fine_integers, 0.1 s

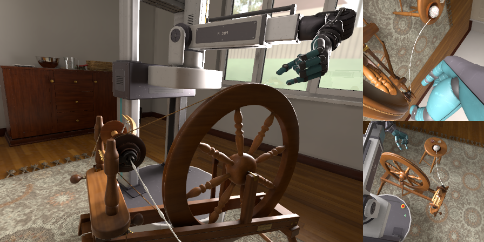R 534 -118 897, -73 -50 -47, 68 -59 -43, 24, tips 15 18 122, 15 77 123, 7 37 87, -9 31 78, -18 32 70. Camera 717 -724 887, -66 71 -23, 72 69 7
53356,-11794,89654,22612,13914,-15909,2369,1478,1815,12222,1496,7701,12324,658,3667,8661,-860,3111,7819,-1840,3178,7024

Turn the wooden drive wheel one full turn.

52754,-6984,89886,21249,12773,-15587,2365,1490,1815,12250,1493,7716,12324,655,3666,8653,-863,3099,7779,-1819,3197,7073
